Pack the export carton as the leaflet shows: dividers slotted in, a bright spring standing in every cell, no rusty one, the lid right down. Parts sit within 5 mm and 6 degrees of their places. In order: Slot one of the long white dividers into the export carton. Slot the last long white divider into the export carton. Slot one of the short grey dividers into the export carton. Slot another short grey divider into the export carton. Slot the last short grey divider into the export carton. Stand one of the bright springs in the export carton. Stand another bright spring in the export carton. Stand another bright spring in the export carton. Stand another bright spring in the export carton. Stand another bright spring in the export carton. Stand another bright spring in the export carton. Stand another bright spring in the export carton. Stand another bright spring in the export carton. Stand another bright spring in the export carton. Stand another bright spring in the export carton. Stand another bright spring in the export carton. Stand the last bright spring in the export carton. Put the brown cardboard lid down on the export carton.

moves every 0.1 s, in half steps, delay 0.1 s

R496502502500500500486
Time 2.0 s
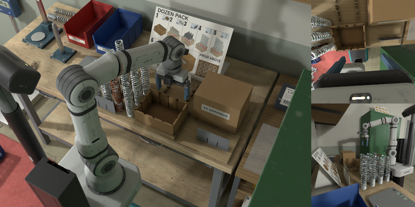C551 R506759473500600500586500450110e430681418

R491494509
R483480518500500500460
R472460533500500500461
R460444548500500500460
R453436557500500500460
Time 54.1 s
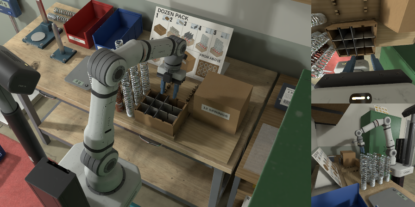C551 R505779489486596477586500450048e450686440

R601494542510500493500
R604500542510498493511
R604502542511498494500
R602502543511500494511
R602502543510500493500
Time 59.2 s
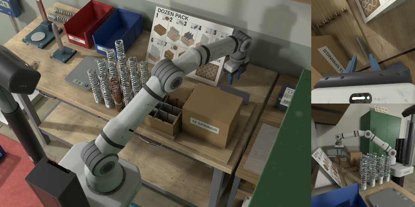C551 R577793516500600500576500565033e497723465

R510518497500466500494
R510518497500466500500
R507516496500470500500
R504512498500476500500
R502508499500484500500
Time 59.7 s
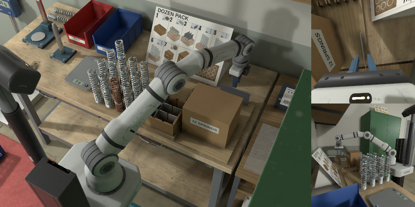C551 R581797515500600500554500584024e499726466

R500506500
R497502499499498498497
R496502500499500498497
hold
hold
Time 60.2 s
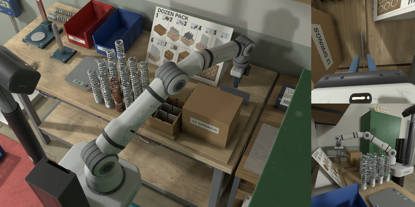C551 R581797515501600500549500587021e500727466

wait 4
R496500497
hold
hold
hold
R496518502
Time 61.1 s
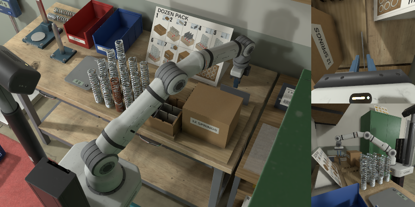C551 R581797514501600500549500587021e500727466

R496534502
R495546503500502500500
R495546503
R496540500
R497532499500500500479
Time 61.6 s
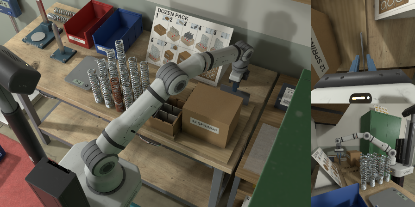C551 R581805515500600500550500587021e501729466

R497520499
hold
R496502502
hold
hold
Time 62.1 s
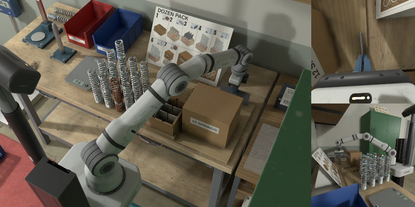C551 R581810515500600500550500587003e501730467

hold
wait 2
R497484499
R497462499
R495434498
R491418500500504500500
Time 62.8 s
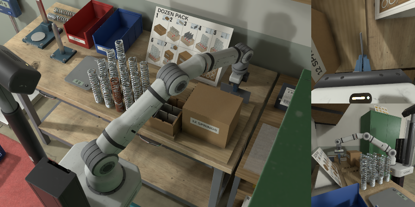C551 R581806515500600500550500587002e501729466

R475414509501516502500
R453426518503530501500
R430452526503536501500
R414476530501538502500
R408492535501538502500
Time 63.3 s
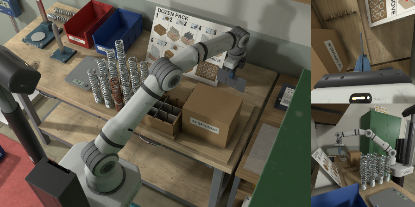C551 R572786518500600502565499576002e493719465

R406498536503536501500
R407500533503536501500
R407500533503536501500
R407500533503536501500
R406498527503538501500
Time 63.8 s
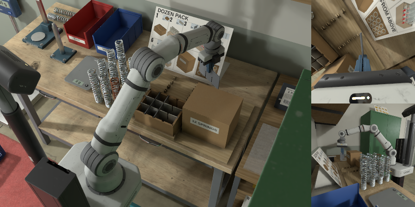C551 R548785528501600504587498549002e478707465

R405494505503538501500
R411492481501536502500
R424486454502536504500
R438484433502536504500
R449484421503536501500
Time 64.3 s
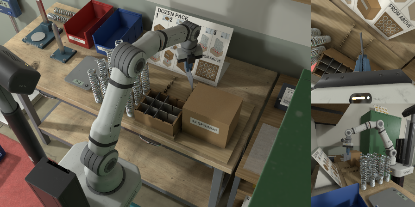C551 R525782526501600505599498516002e463695458

R453484416503538501500
R455482415501538502500
R456482417501536502500
R456486417500536500500
R457492419500536500500
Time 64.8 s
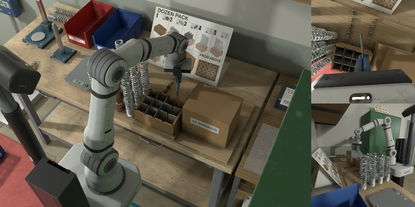C551 R512777504503600508598499481002e448685438

R459510427501534502500
R465528439501532502500
R479538464501524502500
R490534485500516500500
R496522497
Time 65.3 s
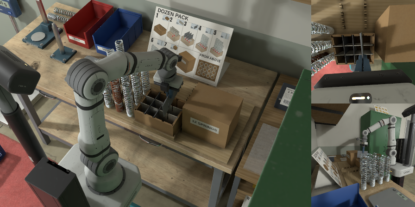C551 R503781486504600509588500453002e437682425

R496510502498502501500
hold
hold
hold
hold
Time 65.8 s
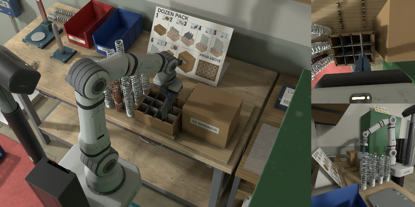C551 R503783486504600508587500450002e438682425

R497502504
hold
R497502504
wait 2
R496504502
R498508501
R499512503
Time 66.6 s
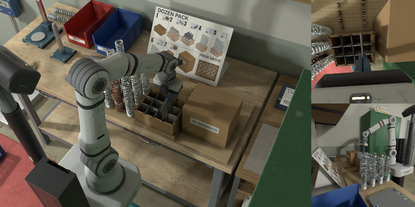C551 R503784486504600508587500450002e438682426

R497514504
R496514502
R496512502
R496512500
R495510498
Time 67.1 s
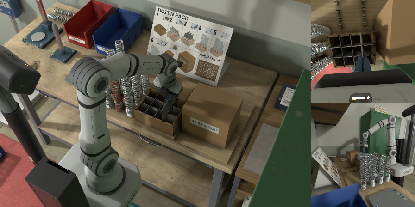C551 R503787486504600508587500450002e439682427

R495508498
R497508499
R498510501498500501500
R497512504496500502500
R498512505494500501500
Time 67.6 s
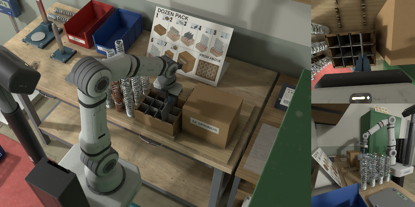C551 R503789485504600507587500450002e439682427

R498512505494500501500
R498510505496500502500
hold
hold
hold
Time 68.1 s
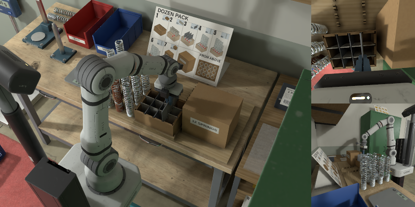C551 R503791486503600504587500450002e442683430

R499514503498502501500
R499528503496502502500
R498538505495500503500
R498544505
R497548504496500502500
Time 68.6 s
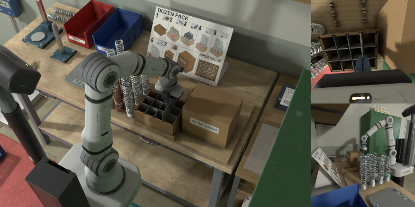C551 R503796486501600502586500450002e445683433

R499548503
R499544503
R498538501
R496526502
R496516502500500500512
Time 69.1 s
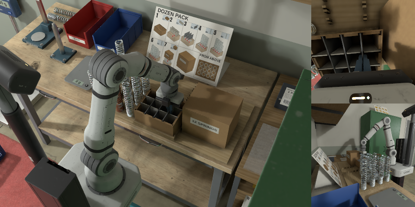C551 R503807486500600501586500450002e451686439

R496510502
hold
R499504503
hold
hold
hold
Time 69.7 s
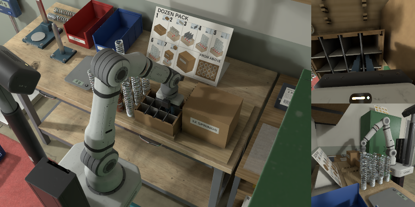C551 R503809487500600501586500450014e452686441

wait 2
R496486502
R496466502498500501503
R495442503500504500500
R493426508499508498509
R484418525499518498500
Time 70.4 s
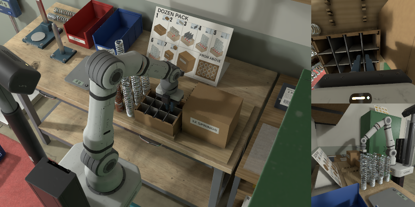C551 R503800487500600501585500448014e449685437

R471422543498528501516
R460432557499532503500
R456440566500532500516
R453444570500532500500
R452448573501532502507
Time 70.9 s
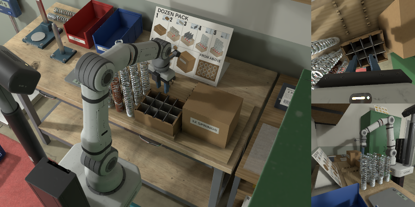C551 R495780500501600500569499428036e441683433

R452454575501532502500
R450456576500532500507
R448460577500532500500
R450464576501532502506
R452478575501530502500
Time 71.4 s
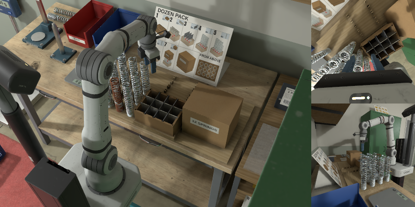C551 R482767520501600500544499410054e440684440

R455494569500526500500
R468514546500520500500
R484526522501514502500
R495520507
R497508504500502500503
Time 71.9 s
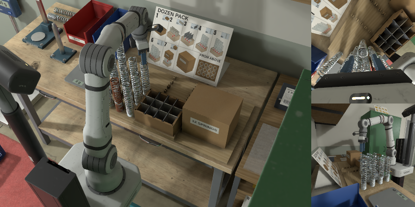C551 R475768533500600500526500403056e441687450

hold
hold
hold
hold
R497518499
R497534499
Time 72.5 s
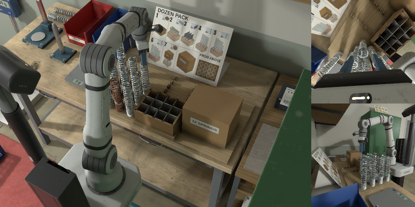C551 R475768533500600500526500403059e441687450

R498548501
R496554502
R496550502
R498536501502500499474
R499520503
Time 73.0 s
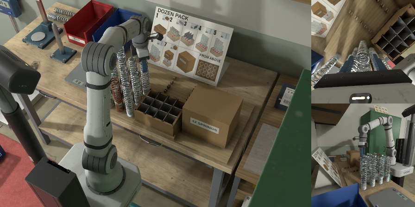C551 R474779532500600499526499403059e442688453

R498510501500500500500
hold
hold
hold
hold
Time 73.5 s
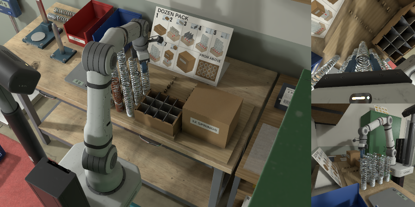C551 R475782533500600500526500403040e442688454

R496502502500500500492
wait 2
R498482501
R498460501
R498430501
R502408499501500497500
R523408488502500495500
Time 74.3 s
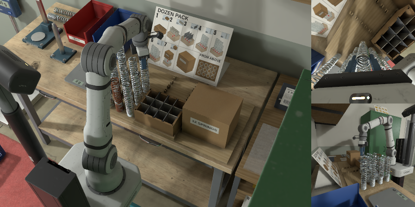C551 R475774532500600500526500403040e441688451

R549424474503500489500
R572454457503500489500
R581478444502500487500
R573484428502500487500
R562478415504500486500
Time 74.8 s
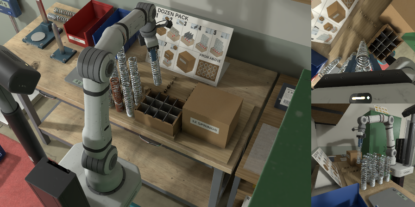C551 R489757523508600502526500403040e441685441

R545474406502500487500
R537474403502500487500
R528490408502500487500
R524510417502500487500
R513528448
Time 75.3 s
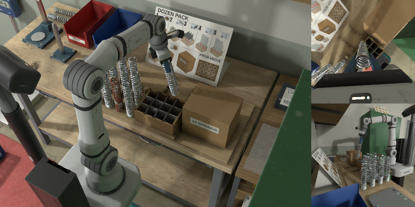C551 R502752499519598506526500403040e433681422

R505534479500500496500
R501524497
hold
hold
hold
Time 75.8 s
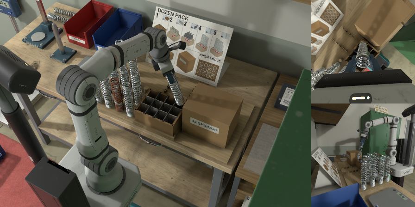C551 R505757491523597506526500403040e430681418

R496506505
R496512505
R497516504
R496516502
R491512500
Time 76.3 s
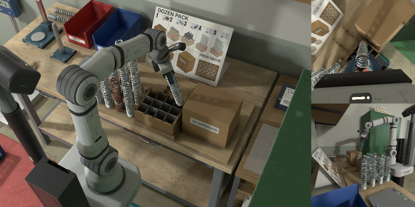C551 R505759491523597506526500403040e431681419

R486508499
R483504498
R486502499
R495500503499500503500
R505500504498500508500
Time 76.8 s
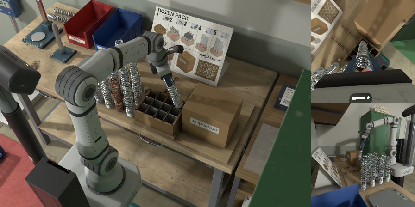C551 R502761491523597506526500403040e430681417

R515502508496500514500
R518504509496500514500
R518506509498500513500
R515506508497500511500
R514512506498500508500
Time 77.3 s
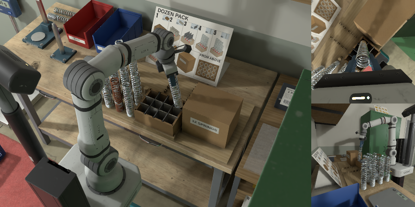C551 R507762492513599504526500403040e435682424

R515520508498500508500
R515528508498500508500
R514536506496500509500
R510546506497500506500
R507550505498500505500
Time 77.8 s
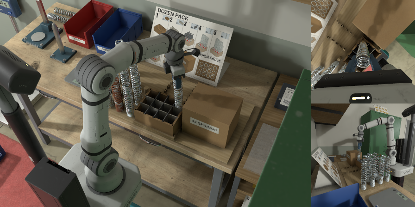C551 R511768493503600501526500403040e443683431

R504546503
R501542502
R496530502
R496520502500500500510
R496510502500500500507
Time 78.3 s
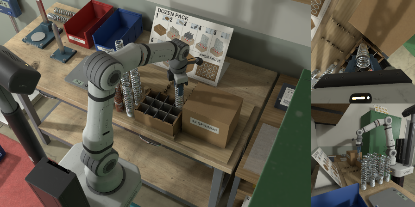C551 R513780493501600500526500403040e447684435

hold
R497506504
hold
hold
hold
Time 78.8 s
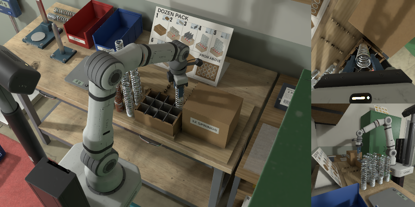C551 R513781494501600500526500403047e448684436

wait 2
R498484501
R496464502
R493438504
R487424509498500501503
R464434530
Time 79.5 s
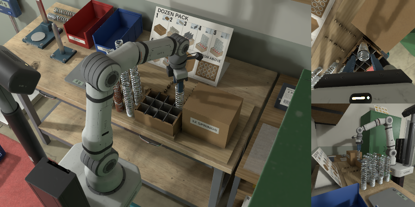C551 R512771494501600500526500403047e446684434

R438458553500500500504
R423480568
R421496569
R422508571
R420512572501500502504
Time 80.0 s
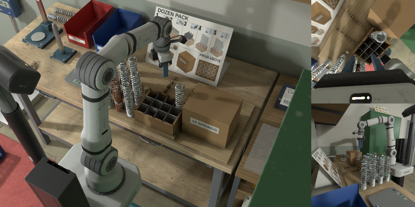C551 R496763509501600500526500403051e441683435

R418514573
R419514570
R419516570
R422514571501500502503
R425516567
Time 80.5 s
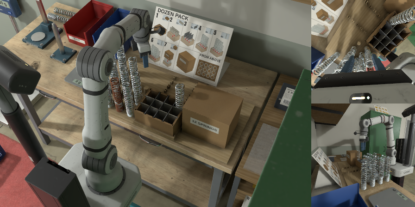C551 R475766528501600500526500403058e440685444

R433514561
R447510546
R464508530
R482504517
hold
